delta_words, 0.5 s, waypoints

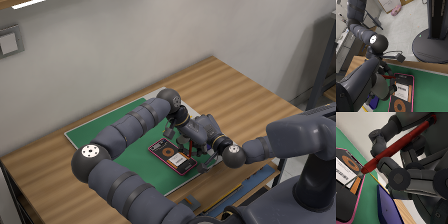R 108 961 1012, -26 64 73, -52 -72 45, 0, tips 35 65 102, 21 42 64, 5 40 64, -10 38 59, -22 38 55. L 92 943 869, -14 99 6, -98 -15 11, 0, tips 18 -36 106, 19 -57 108, 6 -45 62, -10 -43 56, -22 -42 51. Base. Camera 1796, 2 66 75, 100 -2 0

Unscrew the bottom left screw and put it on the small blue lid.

R right 0t500500500i500500501m500500500r500500500l500500500 L down 3 ccw 2t501493496i501505498m500500500r500500500l500500500
